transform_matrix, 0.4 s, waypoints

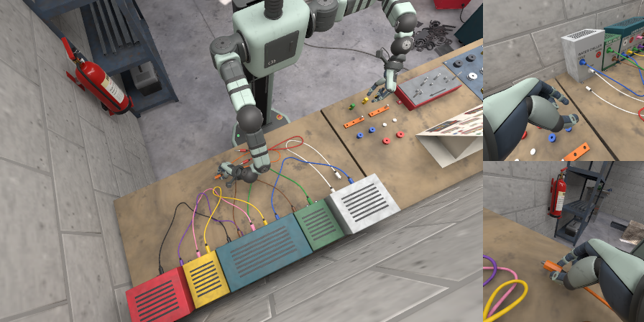R 380 -429 51, -1 -59 -81, -100 -5 5, 3, tips 14 28 104, 13 51 105, 6 37 54, -8 35 48. L 415 292 251, -5 -59 -81, -100 9 -1, 12, tips 12 -22 104, 13 -57 105, 6 -36 62, -8 -34 55. Base. Camera 745 -391 1092, -35 8 -93, 41 91 -8
right matrix: 0.071 -0.997 -0.011 0.380 -0.806 -0.051 -0.590 -0.429 0.588 0.051 -0.808 0.051; gripper: 0.003; thumb: 0.014 0.028 0.104; index: 0.013 0.051 0.105; middle: 0.006 0.037 0.054; ring: -0.008 0.035 0.048
left matrix: -0.075 -0.996 -0.048 0.415 -0.805 0.089 -0.587 0.292 0.589 -0.006 -0.808 0.251; gripper: 0.012; thumb: 0.012 -0.022 0.104; index: 0.013 -0.057 0.105; middle: 0.006 -0.036 0.062; ring: -0.008 -0.034 0.055
base: 0.000 0.000 0.000

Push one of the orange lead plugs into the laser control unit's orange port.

right matrix: 0.303 -0.925 0.229 0.424 -0.755 -0.380 -0.535 -0.443 0.582 -0.011 -0.813 0.111; gripper: 0.000; thumb: 0.015 0.039 0.101; index: 0.015 0.041 0.101; middle: 0.006 0.038 0.052; ring: -0.008 0.036 0.047
left matrix: -0.074 -0.996 -0.048 0.415 -0.805 0.089 -0.587 0.291 0.589 -0.005 -0.808 0.251; middle: 0.006 -0.037 0.062
